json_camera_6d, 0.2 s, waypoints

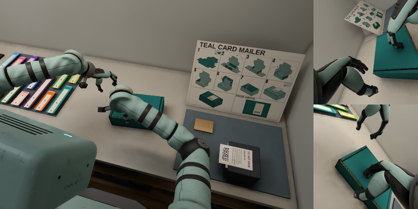R -118 47 841, 1 74 67, 6 -67 74, 47, tips 12 9 105, 18 70 105, 4 68 105. L -216 -76 891, 2 61 79, -84 43 -32, 48, tips 13 -9 105, 18 -70 106, 4 -69 105. Base. Camera 1617, -2 -62 -79
{"right": {"position": [-0.118, 0.047, 0.841], "rotation": [-0.998, -0.037, 0.054, 0.065, -0.669, 0.741], "gripper": 0.047, "thumb": [0.012, 0.009, 0.105], "index": [0.018, 0.070, 0.105], "middle": [0.004, 0.068, 0.105]}, "left": {"position": [-0.216, -0.076, 0.891], "rotation": [0.538, 0.659, -0.526, -0.843, 0.435, -0.317], "gripper": 0.048, "thumb": [0.013, -0.009, 0.105], "index": [0.018, -0.070, 0.106], "middle": [0.004, -0.069, 0.105]}, "base": [0.000, 0.000, 0.000]}

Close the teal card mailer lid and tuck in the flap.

{"right": {"position": [-0.118, 0.051, 0.845], "rotation": [-0.998, -0.035, 0.056, 0.065, -0.667, 0.742], "gripper": 0.047, "thumb": [0.012, 0.009, 0.105], "index": [0.018, 0.069, 0.105], "middle": [0.004, 0.070, 0.105]}, "left": {"position": [-0.216, -0.076, 0.891], "rotation": [0.537, 0.659, -0.527, -0.844, 0.434, -0.316], "gripper": 0.048, "thumb": [0.014, -0.009, 0.105], "index": [0.018, -0.070, 0.106], "middle": [0.004, -0.070, 0.105]}, "base": [0.000, 0.000, 0.000]}
